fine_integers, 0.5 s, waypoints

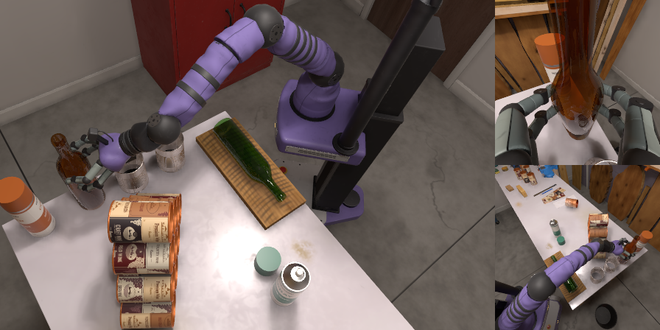R 658 506 170, 81 30 -50, 35 -94 0, 63, tips 19 -39 146, 18 40 146, -18 40 146, -18 -40 146. Camera 265 918 1000, -1 -52 -85, -98 -14 10
65771,50570,17019,-25423,-4570,-14615,6312,1888,-3947,14608,1842,3964,14623,-1842,3967,14606,-1842,-3971,14595

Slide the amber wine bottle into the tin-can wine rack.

65801,50693,18720,-25389,-4560,-14662,4812,1865,-504,13553,1842,-1240,12437,-1842,-1343,12347,-1842,1441,12243
